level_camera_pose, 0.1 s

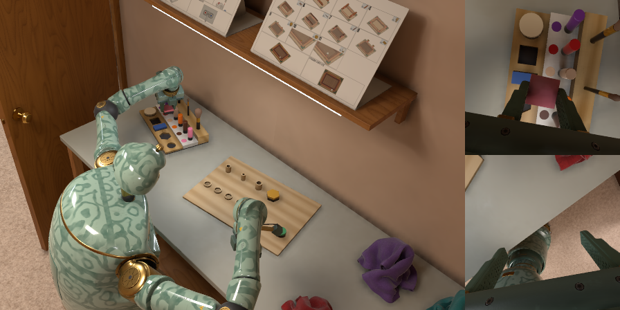R 100 1215 906, 0 100 0, 33 0 -94, 110. L -210 1288 1747, -14 94 30, 92 1 39, 41. Base. Camera 1413, 3 66 75, 100 -5 0
R525804477500600500533500406110 L448822687486594530592501539041 B500500500

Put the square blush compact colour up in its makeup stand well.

L438829693485594531590500544031
